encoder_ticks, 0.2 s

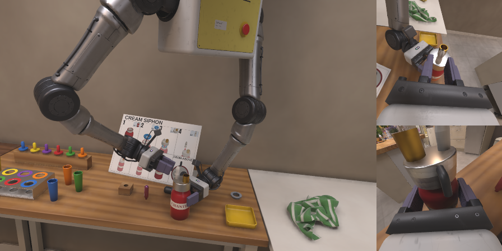R joints -25 -10 -7 45 81 -75 23, -15 79 82, -9 99 -9, 100 9 0, 73. L joints 15 40 -91 93 107 -59 -119, 33 110 188, -78 -55 -30, -58 81 4, 27. Torso joints 733. Base. Camera -625 607 606, 72 -63 -29, -64 -77 7
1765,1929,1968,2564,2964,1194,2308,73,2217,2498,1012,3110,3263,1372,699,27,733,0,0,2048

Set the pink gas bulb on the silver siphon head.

1764,1929,1968,2565,2964,1194,2308,60,2201,2566,1047,3151,3228,1495,784,42,733,0,0,2048
